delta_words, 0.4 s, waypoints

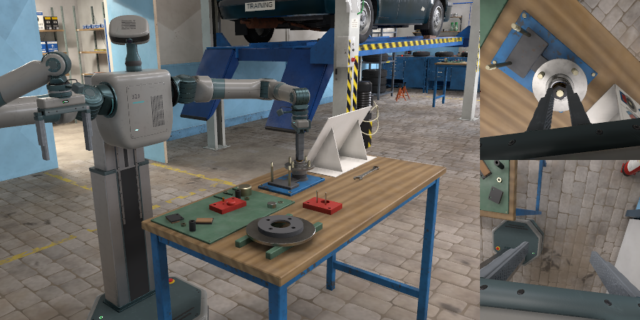R -531 324 1333, 0 100 0, -67 0 -75, 128. L 244 514 1901, 0 100 0, -10 0 100, 26. Base. Camera 621, -1 27 96, 100 3 0

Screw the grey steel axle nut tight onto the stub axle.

R right 0 tipaway 0 L left 2 cw 6 close 9 B500500500
